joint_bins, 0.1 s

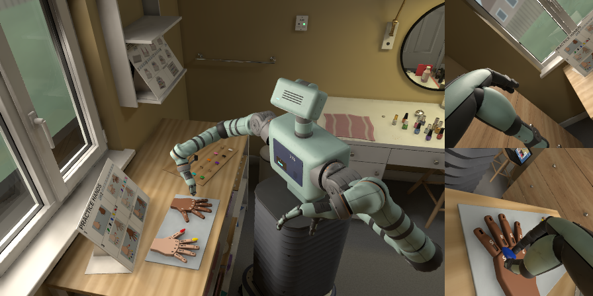R joints 16 60 -13 102 123 -92 -40, 394 -313 847, 0 3 -100, 8 100 3, 4, tips 13 27 104, 13 50 105, 5 37 58. L joints -3 83 61 123 131 -89 37, 355 363 1250, 38 -17 -91, -82 38 -42, 81, tips 13 10 103, 18 -89 104, 3 -90 105. Torso joints 253. Base. Camera 783 802 1930, -37 -73 -58, -88 47 -3

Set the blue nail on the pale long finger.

136 121 121 133 113 135 145 0 128 128 128 128 128 128 128 128 128 128 128 128 128 128 128 128 255 128 128 128 128 128 128 128 128 128 128 128 128 128
